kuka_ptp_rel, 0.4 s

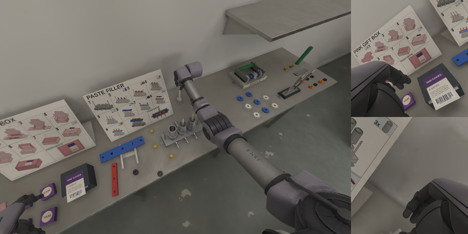R joints 53 13 45 10 -62 -3, 726 -412 138, 0 0 -100, 99 -12 0, 23, tips 15 28 124, 22 66 125, 5 66 125, -11 40 66, -27 38 59. L joints 2 39 134 31 -92 26, 443 359 216, 0 0 -100, -100 0 0, 96, tips 15 12 123, 26 -105 124, 5 -106 125, -16 -106 122, -40 -102 103. Torso joints 526. Base. Head -34 58. Camera 217 -39 776, 44 -30 -85, -56 -83 0

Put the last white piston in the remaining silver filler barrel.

R: PTP_REL {A1 0.84, A2 -0.47, A3 -8.37, A4 0.19, A5 7.49, A6 -1.22}
R: GRIP(22.8)
L: PTP_REL {A1 0.09, A2 -0.16, A3 -0.03, A4 -0.07, A5 -0.09, A6 -0.10}
